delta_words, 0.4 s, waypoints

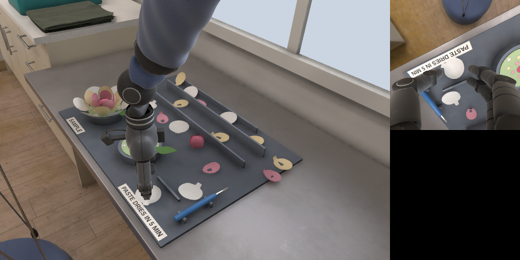R -104 570 560, 0 100 3, -14 -3 99, 56, tips 0 -40 177, 15 38 178, -15 38 178. Base. Camera 634, 2 60 80, 100 -3 0

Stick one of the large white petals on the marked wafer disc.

R left 5 down 10 away 1 ccw 1 open 1t500500500i500500500m500499500 B500500500
